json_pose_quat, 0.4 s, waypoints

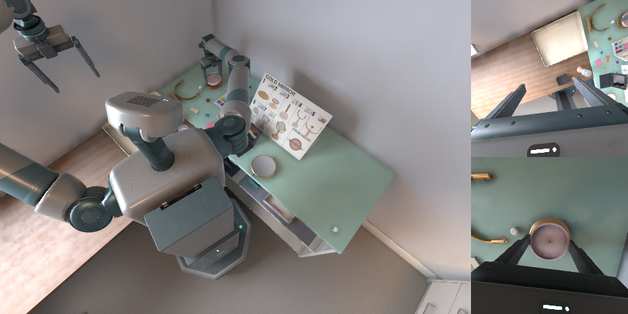R 742 -506 45, -1 0 -100, 5 -100 0, 99. L 507 126 545, 0 0 -100, 0 -100 0, 128. Base. Camera -281 -31 1110, 38 -24 -89, -53 -84 0
{"right": {"position": [0.742, -0.506, 0.045], "rotation": [0.000, 1.000, 0.025, -0.003], "gripper": 0.099}, "left": {"position": [0.507, 0.126, 0.545], "rotation": [0.001, -1.000, 0.000, 0.001], "gripper": 0.128}, "base": [0.000, 0.000, 0.000]}

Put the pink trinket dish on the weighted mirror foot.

{"right": {"position": [0.742, -0.506, 0.037], "rotation": [0.001, 1.000, 0.028, 0.004], "gripper": 0.085}, "left": {"position": [0.507, 0.126, 0.546], "rotation": [0.000, -1.000, 0.000, 0.001]}, "base": [0.000, 0.000, 0.001]}
